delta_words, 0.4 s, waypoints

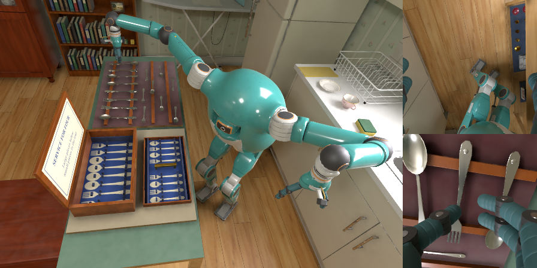R -415 818 1332, 0 100 -1, -34 1 94, 18, tips 0 -18 145, 12 17 147, -12 17 147. L 412 729 407, 1 100 1, -99 0 12, 126, tips 0 75 145, 12 -74 147, -12 -74 147. Base. Camera 914, 7 73 68, 100 -10 0

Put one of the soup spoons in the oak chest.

R left 7 down 6 away 41 cw 8 open 1t500500500i500500500m500500500 L right 0
